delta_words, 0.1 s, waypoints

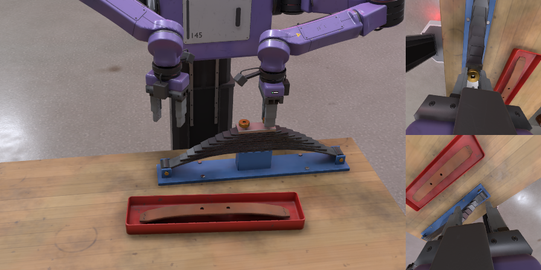R -82 666 1101, 0 100 1, -92 0 38, 54. L 182 727 1198, 0 100 0, 8 0 -100, 27. Base. Camera 894, 0 55 84, 100 0 0

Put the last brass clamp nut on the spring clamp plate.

R right 0 tipaway 0 L left 1 down 3 away 1 close 27 B500500500
